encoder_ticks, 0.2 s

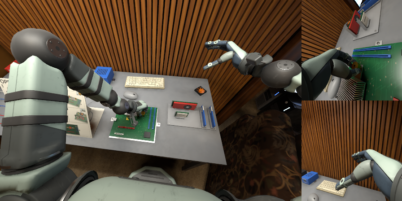R joints 143 68 49 121 12 3 -15, 530 -145 397, 26 82 -51, 94 -8 34, 81, tips 13 -10 103, 18 89 104, 3 90 105, -11 90 102. L joints 125 12 14 123 -9 26 -47, 453 98 57, 4 -1 -100, -78 63 -4, 14, tips 15 -26 105, 19 -56 106, 4 -49 105, -8 -36 47. Torso joints 727. Base. Head 7 54. Camera 129 12 650, 57 7 -82, 12 -99 0
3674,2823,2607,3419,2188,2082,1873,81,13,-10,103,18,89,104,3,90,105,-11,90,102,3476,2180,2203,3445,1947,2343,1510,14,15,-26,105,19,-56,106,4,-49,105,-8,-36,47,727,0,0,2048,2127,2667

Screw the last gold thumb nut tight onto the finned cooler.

3676,2828,2606,3421,2190,2080,1871,81,13,-10,103,18,89,104,3,90,105,-11,90,102,3475,2175,2210,3451,1943,2337,1510,0,16,-56,91,17,-37,99,5,-38,99,-8,-35,47,727,0,0,2048,2127,2666
